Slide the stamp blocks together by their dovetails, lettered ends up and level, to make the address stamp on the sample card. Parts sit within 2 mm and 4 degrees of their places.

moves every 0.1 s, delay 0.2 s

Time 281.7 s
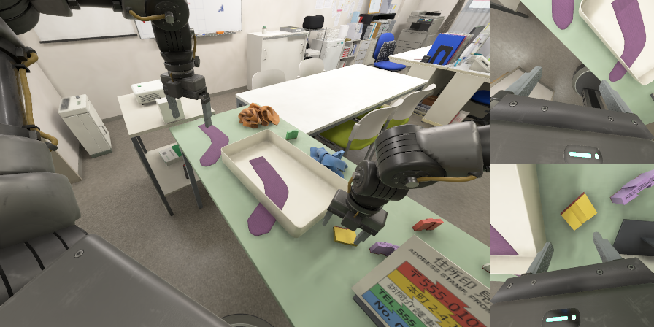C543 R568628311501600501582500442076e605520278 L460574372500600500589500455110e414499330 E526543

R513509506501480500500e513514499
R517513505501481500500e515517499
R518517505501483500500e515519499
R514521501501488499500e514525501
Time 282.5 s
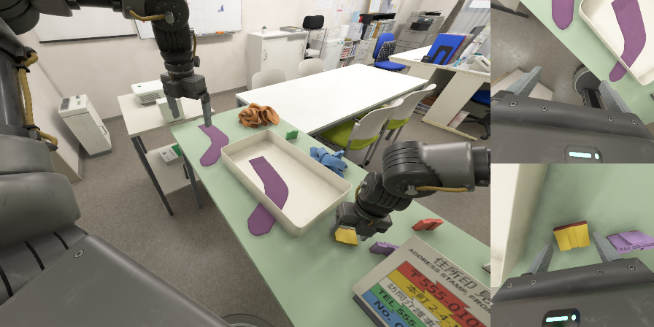C543 R577639313501600503597499477076e613532278 L460574372500600500589500455110e414499330 E526543

R500503499
hold
R500500500500500501460
R500500500500500501460
R500500500500500500460
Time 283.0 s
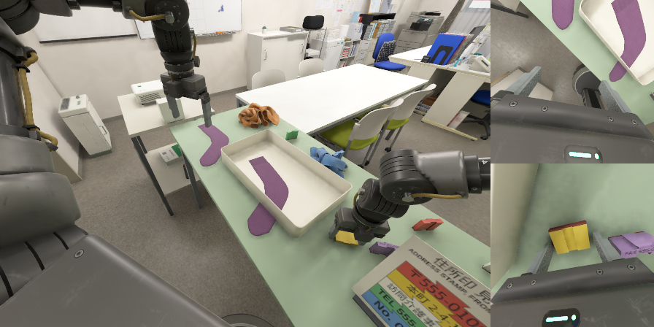C543 R577642312501600503597499477076e613534279 L460574372500600500589500455110e414499330 E526543

R500500499500500500460
R500500500500500500460
R500500500500500500490
R500500500500500500490
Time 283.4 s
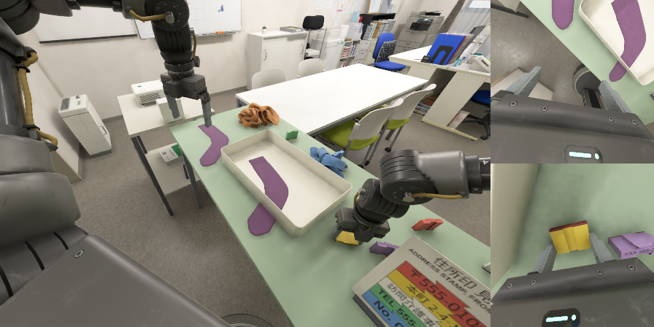C543 R577642312501600503597500477061e614534278 L460574372500600500589500455110e414499330 E526543

R500500499500500500490
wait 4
R500498500 L500499500
R500495500e500495500 L500495500e500495500
R500490500e500490500 L500490500e500490500
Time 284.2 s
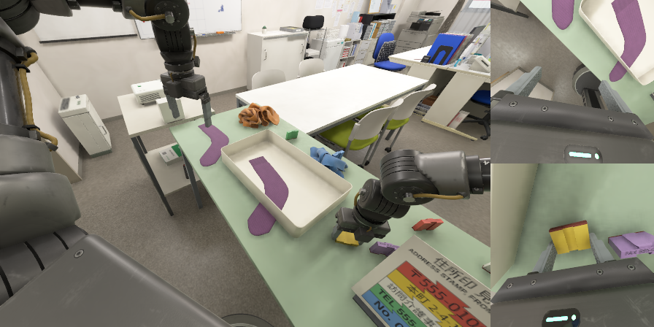C543 R577642312501600503597500477061e614534278 L460574372500600500589500455110e414499330 E526543

R500484500e500484501 L500484499e500484500
R500479500e500480500 L500479499e500480500
R500474500e500475499 L500474499e501476499
R500472500e500473499 L500471500e501475498
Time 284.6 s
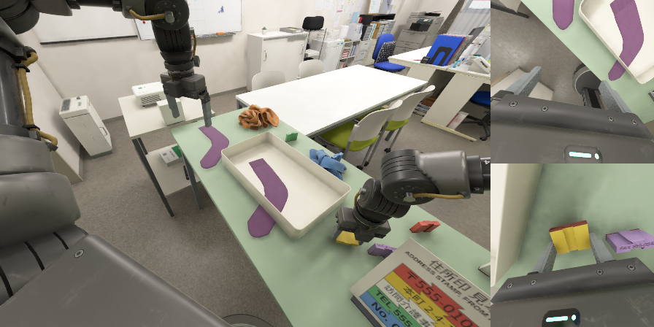C543 R577641312501600503597500477061e613534278 L460574372500600500589500455110e414499330 E526543

R500474500e500475499 L500474500e501476499
R500476500e500476500 L500476500e500477500
R500477500e500477500 L500478500e500477500
R500477500e500477500 L500477500e500477500
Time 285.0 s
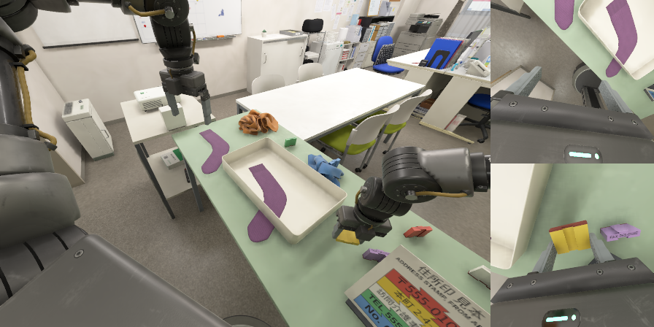C543 R577640312501600503597500477061e614533278 L460572372500600500589500455110e415498329 E526543

R500478500e500478500 L500478500e500477500
R500477500e500477500 L500477499e500477500
R500478500e500477500 L500477499e500477500
R500476500e500477500 L500476500e500477500
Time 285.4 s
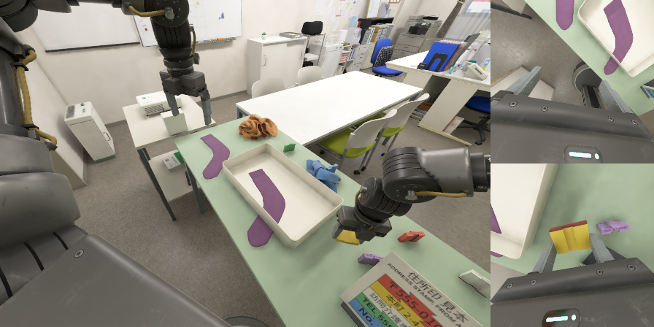C543 R577640312501600503597500477061e614533278 L460572372500600500589500455110e415498329 E526543

R500477499e500477500 L500477500e500477501
R500476500e500476500 L500477500e500477501
R500477500e500476500 L500477499e500477500
R500478500e500478500 L500478500e500478500
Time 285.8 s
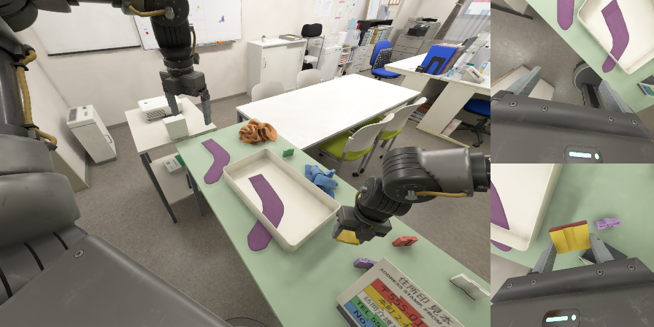C543 R577640312501600503597500477061e613533278 L460572372500600500589500455110e415498329 E526543

R500478499e500478500 L500478500e500478500
R500478500e500478500 L500478500e500477500
R500477500e500477500 L500477500e500477500
R500477500e500477500 L500476499e500477500
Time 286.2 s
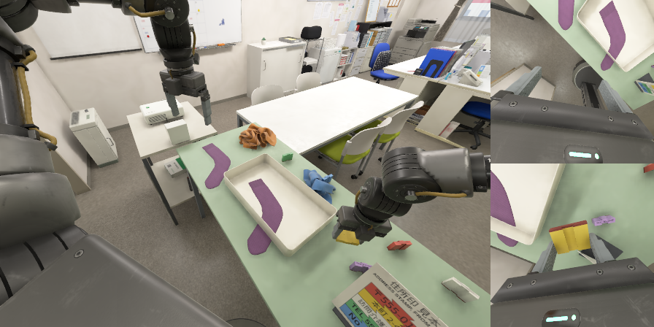C543 R577640312501600503597500477061e613533278 L460573372500600500589500455110e415498329 E526543

R500477500e500477500 L500477499e500478500
R500478500e500478500 L500478499e500478500
R500478500e500478500 L500478500e500478500
R500480500e500480501 L500480500e499479501
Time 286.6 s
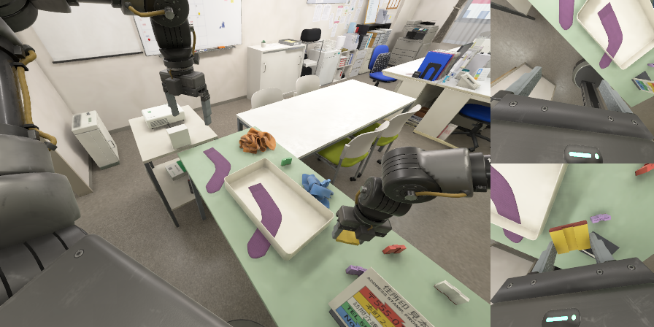C543 R577640312501600503597500477061e613533278 L460572372500600500589500455110e415498329 E526543

R500484500e500483502 L500484500e498481502
R500490499e500489501 L500490500e499487502
hold
hold
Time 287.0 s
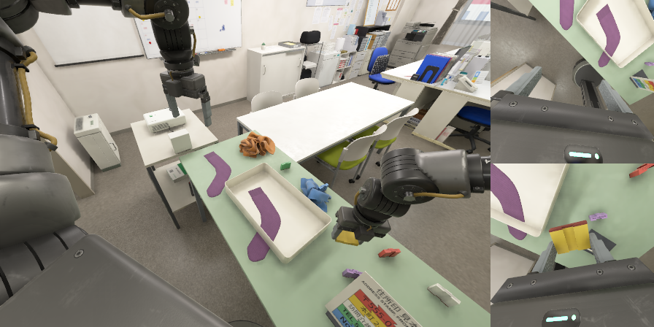C543 R577642312501600503597500477061e613534279 L460574372500600500589500455110e414499330 E526543

hold
hold
R500499500
hold
B500500499
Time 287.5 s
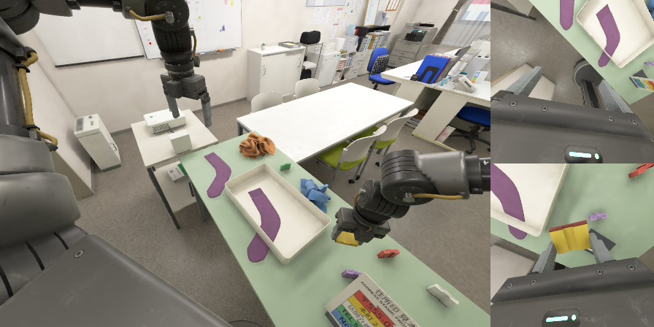C543 R577642312501600503597500477061e613534278 L460574372500600500589500455110e414499330 E526543

B499500495
B498500489
B497500483
B497500477
L502499499 B496500472
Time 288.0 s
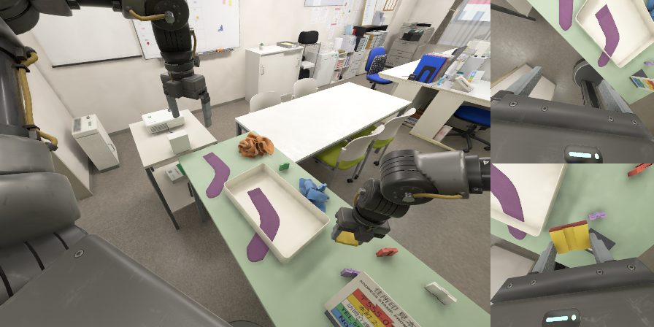C543 R577642312501600503597500477061e614534277 L460574372500600500589500455110e415499330 E526543

R501500499 B494500467
B493500462
B493500456
B492500452
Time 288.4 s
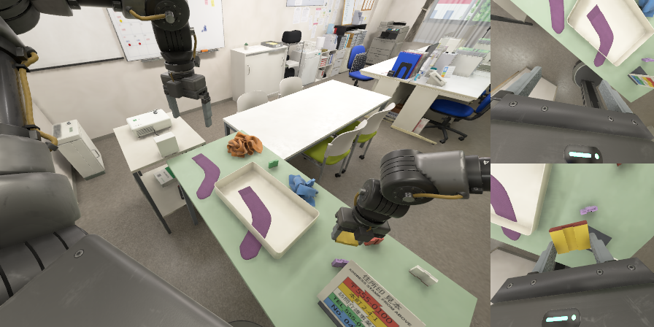C543 R577642312501600503597500477061e614534276 L460574372500600500589500455110e416499330 E526543

R501499499 L501500500 B491500447
B491500443
B490501438
L501499499 B489501434
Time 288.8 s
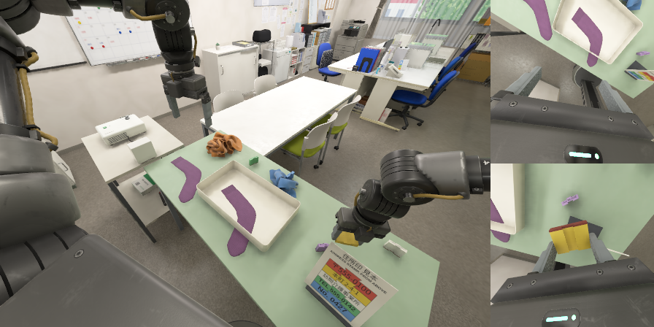C543 R577642311501600503597500477061e615534275 L460574372500600500589500455110e417499331 E526543

L501499499 B488501430
B488501428
B488501425
B487501422
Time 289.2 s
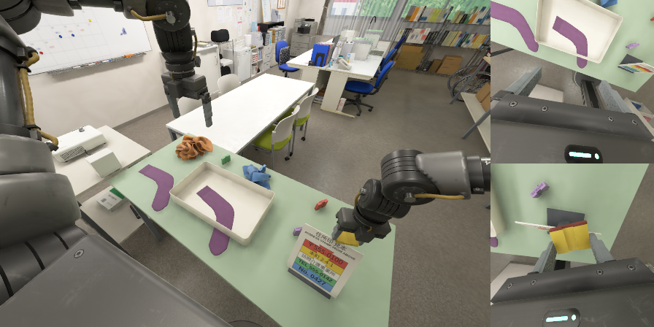C543 R577642311501600503597500477061e615534274 L461574372500600500589500455110e418499331 E526543

B487501419
R500500499 B486501416
B486501415
B485501413
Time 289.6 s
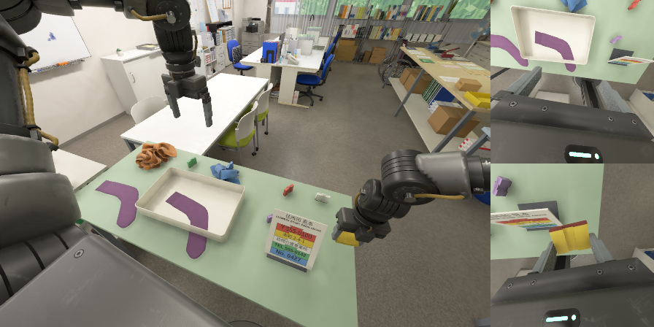C543 R577642311501600503597500477061e615534273 L461574372500600500589500455110e418499331 E526543

R500499499 B486501412
B486501411
B485501411
B485501411
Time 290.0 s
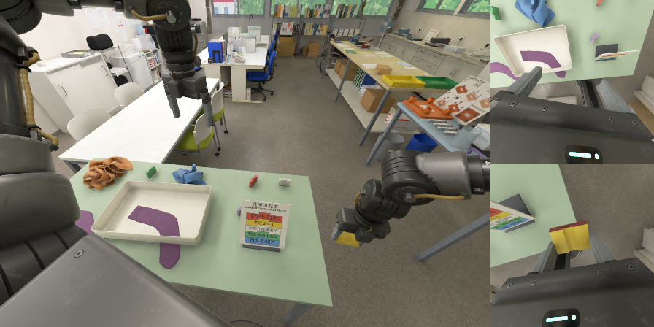C543 R577642311501600503597500477061e615534273 L461574372500600500589500455110e418499332 E526543

B485502410
B486502411
L501499499 B486502413
B486501414
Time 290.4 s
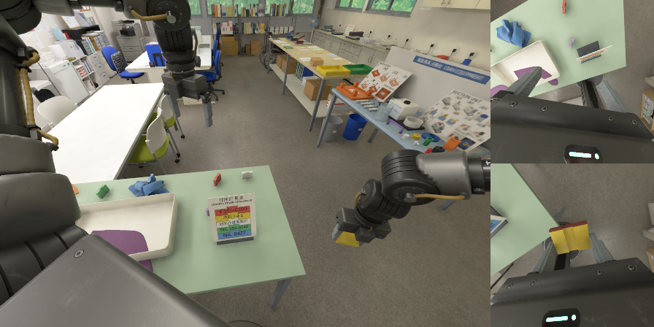C543 R577642311501600503597500477061e615534273 L461574372500600500589500455110e418499332 E526543

B486501417
B486501418
B487501420
L499500499 B487501423
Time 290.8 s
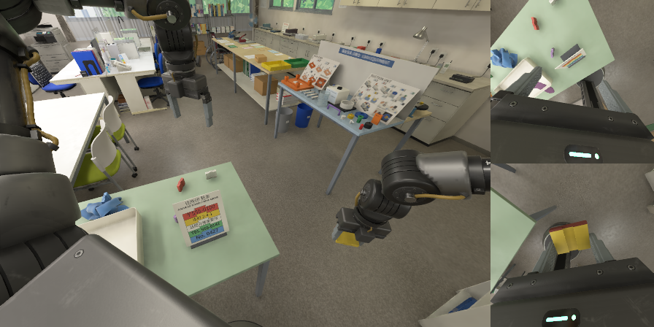C543 R577642311500600503597500477061e615534273 L461574372500600500589500455110e418499331 E526543

B488501425
B488501430
B489501434
B490501437
